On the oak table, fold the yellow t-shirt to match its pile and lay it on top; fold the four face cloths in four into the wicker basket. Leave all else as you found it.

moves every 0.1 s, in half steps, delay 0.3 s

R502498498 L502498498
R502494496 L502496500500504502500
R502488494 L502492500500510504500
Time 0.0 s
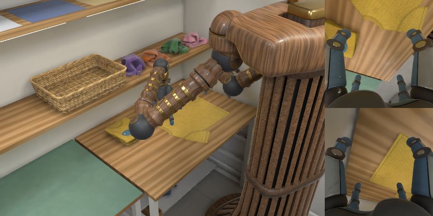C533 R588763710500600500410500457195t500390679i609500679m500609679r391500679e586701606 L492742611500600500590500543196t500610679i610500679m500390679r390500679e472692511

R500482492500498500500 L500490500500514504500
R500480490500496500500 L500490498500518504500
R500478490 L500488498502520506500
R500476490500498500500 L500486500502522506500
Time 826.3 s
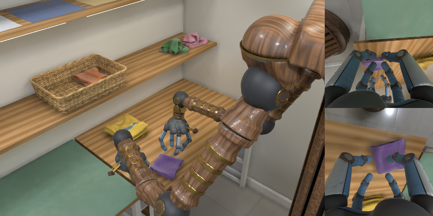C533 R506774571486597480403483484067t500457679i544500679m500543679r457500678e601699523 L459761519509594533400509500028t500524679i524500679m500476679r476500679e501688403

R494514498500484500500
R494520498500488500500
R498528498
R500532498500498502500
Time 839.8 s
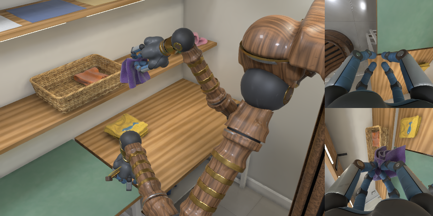C533 R470635550439553559478560423012t500484678i514504676m495515676r483492678e574682512 L456749491489597523401489497028t500524679i524500679m500476679r476500679e507684380

Rt500514492i483496491m505482491r519508489 B510507500
Ri482496490m505481490r520508488 B519513500
Rt500519489i478496486m505476486r525508484 B528519500
Rt500522486i473496482m505472482r529508480 B536523500
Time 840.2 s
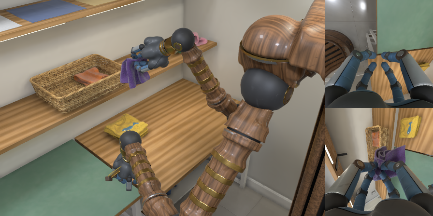C533 R470635550439553559478560423012t500484679i515504676m495515676r483492678e573682512 L456749491489597523401489497028t500524679i524500679m500476679r476500679e507684380

Rt500525484i469496478m505468478r533508476 B541527499
Rt500527481i466496474m505465474r537508472 B544529499
Rt500530479i462496470m505461470r540508468 B546530499
Rt500527481i466496474m505465474r536508472 B545530500
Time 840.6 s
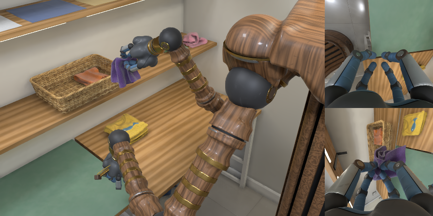C533 R457635552439553559478560423012t500483679i515504677m495515677r483492678e559682514 L442749493489597523401489497028t500524679i524500679m500476679r476500679e493684383

Rt500522486i473496481m505472481r529508479 B543529500
Rt500516490i480496488m505479488r522508486 B539526500
Rt500514492i483496490m505482490r519508488 B533522500
Rt500515491i482496489m505481489r520508487 B525517499
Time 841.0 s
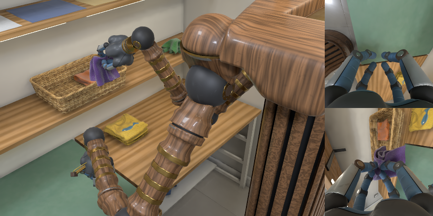C533 R433635557439553559478560423011t500484678i514504676m495515676r483492678e536682519 L418749498489597523401490497028t500524679i524500679m500476679r476500679e469684387

Rt500519489i477496486m505476486r525508484 B517511499
Rt500522486i473496482m505472482r529508480 B508505500
Rt500525484i469496478m505468478r533508476
Rt500527481i466496474m505465474r537508472
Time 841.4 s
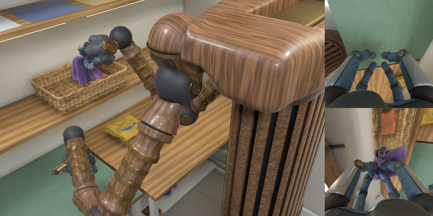C533 R415635561440553559478560423013t500483679i515504677m495516677r483492678e519683522 L400749501489597523401490497028t500524679i524500679m500476679r476500679e452684390

Rt500530479i462496470m505461470r540508468
Rt500527481i466496474m505465474r536508472
Rt500522486i473496481m505472481r529508479
Rt500516490i480496488m505479488r522508486
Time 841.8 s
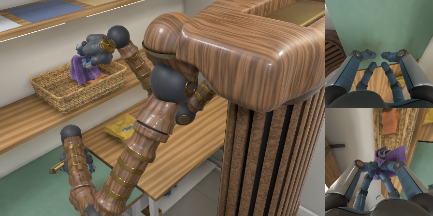C533 R414635561439553559478560423012t500484679i514504676m495515677r483492678e516683522 L399749502489597523401489497028t500524679i524500679m500476679r476500679e450684390

Rt500514492i483496490m505482490r519508488
Rt500515491i482496489m505481489r520508487
Rt500519489i477496486m505476486r525508484
Rt500521487i474496483m505473483r528508481
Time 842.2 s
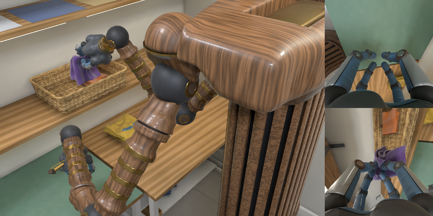C533 R413635561440553559478560423012t500484679i515504677m495515677r483492678e516682522 L398749502489597523401490497028t500524679i524500679m500476679r476500679e449684391

Rt500523485i471496480m505470480r531508478
Rt500525483i468496477m505467477r534508475
Rt500528481i465496474m505464474r537508472
Rt500527482i467496475m505466475r535508473
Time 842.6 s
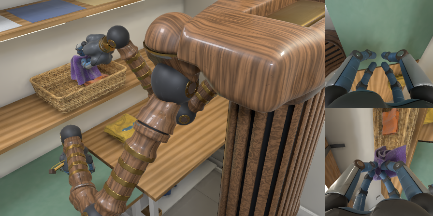C533 R413635561439553559478560423012t500483679i515504677m495515677r483492678e516682522 L399749502489597523401489497028t500524679i524500679m500476679r476500679e449684391

Rt500521487i474496483m505473483r528508481
Rt500515491i482496489m505481489r520508487
Rt500515492i483496490m505482490r519508488
Rt500516490i480496488m505479488r522508486
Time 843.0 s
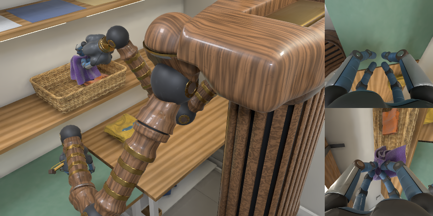C533 R413635561440553559478560423012t500484679i514504676m495515676r483492678e516682522 L398749502489597523401489497028t500524679i524500679m500476679r476500679e449684391

Rt500520488i476496485m505475485r526508483
Rt500523486i472496481m505471481r530508479
Rt500525483i468496477m505467477r534508475
Rt500528480i465496473m505464473r537508471
Rt500530478i462496469m505461469r540508467
R498498504t500525483i468496477m505467477r534508475
R490496512t500520488i476496484m505475484r526508482
R482496518t500514492i483496490m505482490r519508488
R478496520
R474498522498500500500t500516490i480496488m505479488r522508486
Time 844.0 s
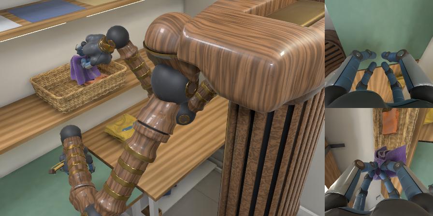C533 R413635561440553559478560423011t500484678i514504676m495515676r483492678e516682523 L399749502489597523401489497028t500524679i524500679m500476679r476500679e449684391

R472498524t500520488i476496485m505475485r526508483
R470500524500498500500t500523486i472496481m505471481r530508479
R470506526498498498500t500525483i468496477m505467477r534508475
R472508528496498498500t500528480i465496473m505464473r537508471
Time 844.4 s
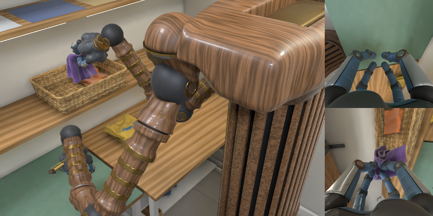C533 R407635566440554559478560423013t500483679i515504677m495516677r483492678e513679524 L398749502489597523401489497028t500524679i524500679m500476679r476500679e449684391

R474514528496498496500t500530478i462496469m505460469r540508467
R476522526496500494500i462496470
R478526524494500494500t500527481i465496474m505464474r536507472
R484530518492500494500t500526482i466496475m505465475r535507473
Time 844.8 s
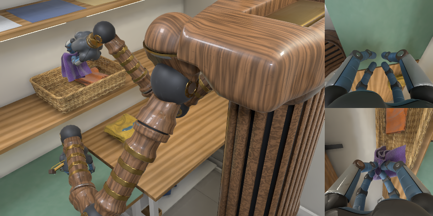C533 R399636572441556558479558422012t500484678i514504676m495515677r483493678e509676527 L398749502489597523401489497028t500524679i524500679m500476679r476500679e449684391

R490534516490500492500t500527482i465496474m505464474r536507473e490488500
R496534512492498492500t500526482i466496475m505465475
R498534504492498492500t500527481i465496473m505464473r536507472
R504534502492500492500t500526482i466495474m505465474r536507473
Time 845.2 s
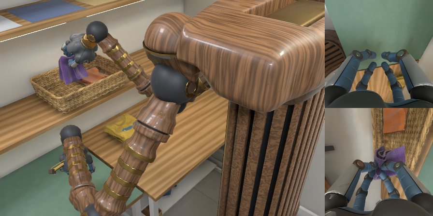C533 R394643577444562555482556419011t500484678i514504676m495515677r483493678e507673530 L398749502489597523401489497028t500524679i524500679m500476679r476500679e449684391

R506532500492500492500t500521486i472495481m505471481r529507480
R508530496494500494500t500524484i469495477m505467477r533507476
R508526494494500494500t500527481i465495473m504464473r536507472
R508524494494500494500t500530479i462495469m504460469r540507468
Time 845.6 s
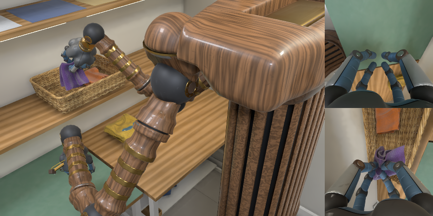C533 R393651578448569550486551415011t500485678i514505677m495516677r484493678e506672530 L399749502489597523401489497028t500524679i524500679m500476679r476500679e450684391

R508520496496500494500
R508514498496500496500t500529479
hold
hold
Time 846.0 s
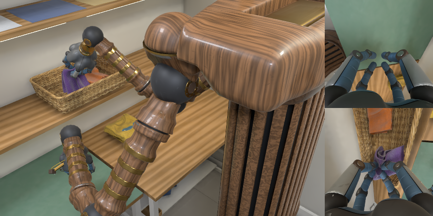C533 R394658577451574547488548413011t500485678i514505677m496516677r484493677e507673530 L399749502489597523401489497028t500524679i524500679m500476679r476500679e450684391

Rt500527481i464495472m504463472r537507471
Rt500522486i471495480m504469480r530507479
Rt500516490i478495486m504477486r523507486
Rt500514492i482495489m504481489r519507489
R504500500500500498500t500518489i476495484m504474484r525507484
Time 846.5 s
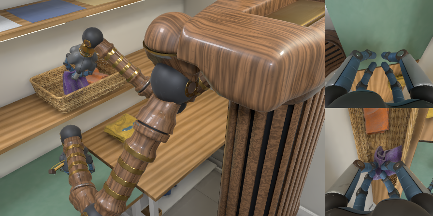C533 R394660577453575546489546412012t500485678i515505677m496516677r484493677e507673530 L399749502489597523401489497028t500524679i524500679m500476679r476500679e450684391

R504504500498500496500t500522486i472495480m504470480r529507480
R502506500494500494500t500525484i468495477m504466477r533507476
R502506502492500494500t500527481i464495472m504463472r536507472
R502508502494500494500t500530478i461495468m504460468r540507468
R502512502494498492500t500529479
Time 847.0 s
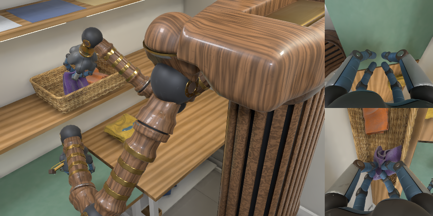C533 R394661577454576545490546412012t500484678i515505677m496516677r484493678e507673530 L399749502489597523401489497028t500524679i524500679m500476679r476500679e450684391

R498514504492498492500t500525483i467495475m504465475r534507475
R496516508490500492500t500520488i474495482m504472482r527507482
R494518512492500490500t500515492i480495488m504479488r520507488
R490520514492500490500t500518489i476495484m504474484r525507484
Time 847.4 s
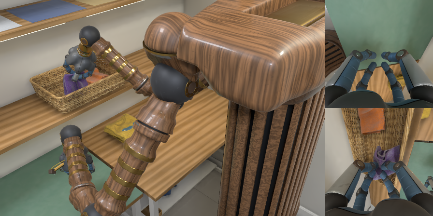C533 R394664577458581541492542409011t500485678i514505677m496516677r484493677e505670531 L398749502489597523401489497028t500524679i524500679m500476679r476500679e450684391

R486518516492500494500t500521486i471495480m504470480r529507480
R482516520498500498500t500524484i467495476m504466476r533507477
R480512522502500502500t500527482i464495472m504462472r536507473
R480508524506500506500t500529479i461495468m504459468r539507469e494494504
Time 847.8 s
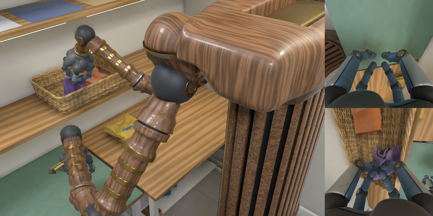C533 R392668579464586535495536407013t500484678i515505678m496517678r484493677e501666533 L399749502489597523401489497028t500524679i524500679m500476679r476500679e450684391

R478508526508498508500e498498502
R478508526506498508500
R478506526506500508500
R478508524506500506500
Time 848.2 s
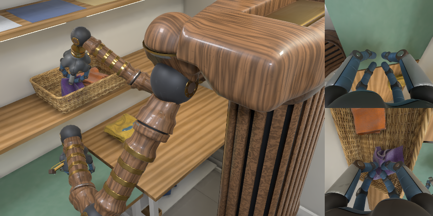C533 R386672584464586536494536407011t500485678i515505677m496516677r484494677e499663534 L399749502489597523401489497028t500524679i524500679m500476679r476500679e450684391

R480508522506500506500
R482506522504500506500
R484506520504500506500t500528481i463495471m504462471r537507471
R484504518
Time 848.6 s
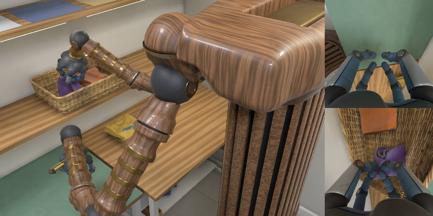C533 R380674590460583539493540409011t500485678i515505677m496516677r484493677e499662536 L399749502489597523401489497028t500524679i524500679m500476679r476500679e450684391

R488506516502500504500
R490504514504500504500t500523485i470495478m504468478r531507478
R494504510i470495479m504469479r530507479
Rt500517490i478495486m504476486r523507486
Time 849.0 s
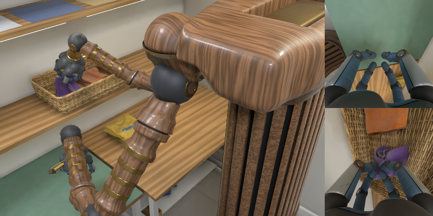C533 R375676595457580542492542410011t500485678i515505677m496516677r484493677e498661538 L399749502489597523401489497028t500524679i524500679m500476679r476500679e450684390

Rt500514492i482495489m504480489r518507489
R504498500r519507489
Rt500516491i479495487m504478487r521507487
R502500502t500521487i473495482m504471482r528507482
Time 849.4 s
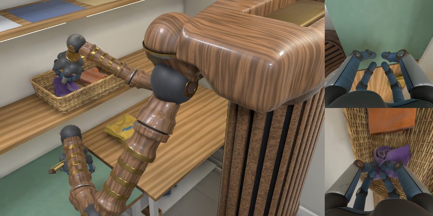C533 R373677597456579543491543410012t500484679i515505678m496516678r484493678e498660539 L398749502489597523401489497028t500524679i524500679m500476679r476500679e450684390

R498500508t500524485i469495478m504468478r532507478
R492502512498500500500t500526482i465495474m504464474r535507474
R490502516498500498500t500529480i462495470m504461470r538507470
R488504518498498498500t500525483i467495476m504466476r533507476
R486504518498498498500t500519488i475495483m504473483r526507483
